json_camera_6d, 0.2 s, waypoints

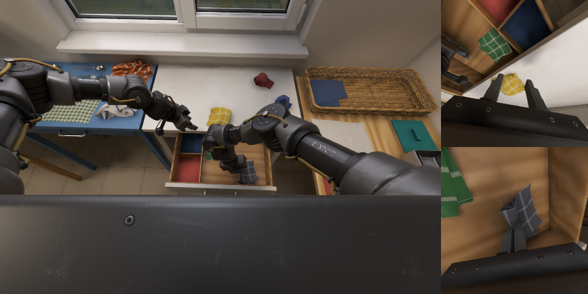R 94 113 857, 41 46 79, 91 -15 -38, 3. L -125 -103 773, 40 15 91, -55 -75 37, 46. Base. Head 0 64. Camera 1538, 0 -43 -90
{"right": {"position": [0.094, 0.113, 0.857], "rotation": [0.051, -0.875, 0.481, 0.913, -0.154, -0.378], "gripper": 0.003}, "left": {"position": [-0.125, -0.103, 0.773], "rotation": [-0.736, 0.643, 0.214, -0.550, -0.751, 0.365], "gripper": 0.046}, "base": [0.000, 0.000, 0.000], "head": [0.001, 1.121]}

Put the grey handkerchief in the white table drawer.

{"right": {"position": [0.083, 0.118, 0.867], "rotation": [0.052, -0.879, 0.473, 0.913, -0.150, -0.380], "gripper": 0.003}, "left": {"position": [-0.125, -0.103, 0.774], "rotation": [-0.736, 0.643, 0.213, -0.550, -0.751, 0.366], "gripper": 0.046}, "base": [0.000, 0.000, 0.000], "head": [0.001, 1.121]}
